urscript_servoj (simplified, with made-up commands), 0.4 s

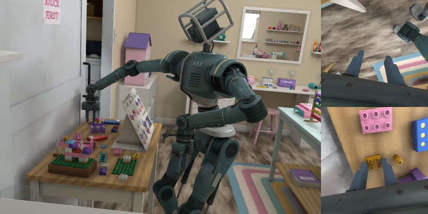R joints 74 61 -119 42 -61 57 -85, 426 -625 23, 0 0 -100, -85 52 0, 30. L joints 68 66 -104 128 -120 70 4, 299 255 58, 0 1 -100, -90 -43 -1, 44. Torso joints 425. Base. Camera 1039 1290 638, -49 -83 -24, -87 49 8
right: servoj([1.2935, 1.0710, -2.0717, 0.7245, -1.0565, 0.9961, -1.4878])
right: rq_move(185)
left: servoj([1.1836, 1.1519, -1.8238, 2.2310, -2.1002, 1.2201, 0.0739])
left: rq_move(152)
set_torso([0.425])
set_base([0.000, 0.000, 0.0000])

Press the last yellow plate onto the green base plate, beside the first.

right: servoj([1.2797, 1.0636, -2.0676, 0.7132, -1.0492, 0.9898, -1.4933])
set_base([0.000, 0.000, 0.0002])
